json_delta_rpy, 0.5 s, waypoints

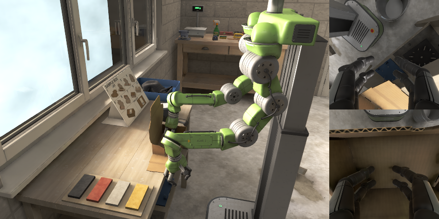R 476 -35 20, 14 0 -99, 0 100 0, 38, tips 19 -28 147, 18 26 146, -18 28 147, -18 -28 146. L 362 261 -4, -7 -26 -96, 74 63 -23, 44, tips 19 30 147, 18 -30 147, -18 -31 147, -18 30 147. Base. Camera 190 1238 822, 22 -88 -43, -97 -24 0

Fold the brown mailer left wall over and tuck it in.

{"right": {"position": {"x": -2.1, "y": -1.7, "z": -11.9}, "rotation": {"roll": 0.0, "pitch": -0.1, "yaw": -0.1}, "grip": 0.37, "thumb": {"thumb_x": -0.2, "thumb_y": 1.1, "thumb_z": -0.1}, "index": {"index_x": 0.0, "index_y": 8.1, "index_z": 3.0}, "middle": {"middle_x": 0.0, "middle_y": -0.8, "middle_z": -0.3}, "ring": {"ring_x": 0.0, "ring_y": 0.5, "ring_z": -0.4}}, "left": {"position": {"x": 3.2, "y": -31.1, "z": 41.0}, "rotation": {"roll": 0.0, "pitch": -0.2, "yaw": -0.8}, "thumb": {"thumb_x": 0.0, "thumb_y": 0.1, "thumb_z": 0.0}, "index": {"index_x": 0.0, "index_y": -0.1, "index_z": 0.3}, "middle": {"middle_x": 0.0, "middle_y": -0.5, "middle_z": 0.3}, "ring": {"ring_x": 0.0, "ring_y": 0.7, "ring_z": -0.1}}, "base": {"forward": -0.1, "left": -0.2, "turn_left": 0.0}}
